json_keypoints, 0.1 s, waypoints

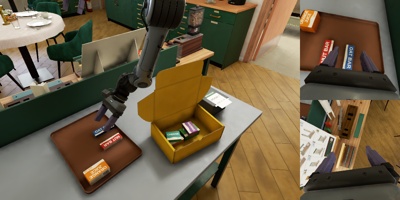R 571 -22 369, 20 46 -86, 95 -30 6, 94. L 266 517 52, 49 52 -71, 73 -68 0, 67. Base. Camera -7 1041 628, 10 -77 -63, -99 -13 0
{"right": {"points": [547.6, -77.6, 472.9, 517.0, -5.3, 365.7, 625.7, -39.2, 372.5]}, "left": {"points": [207.8, 454.6, 136.8, 297.9, 486.9, 52.3, 234.3, 546.5, 52.2]}, "base": [0.0, 0.0, 0.000]}

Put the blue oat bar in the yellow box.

{"right": {"points": [547.9, -77.3, 473.4, 517.4, -5.0, 366.2, 626.0, -38.9, 373.0]}, "left": {"points": [208.7, 454.3, 116.5, 296.2, 488.4, 31.4, 236.7, 543.5, 31.1]}, "base": [0.0, 0.5, -0.001]}
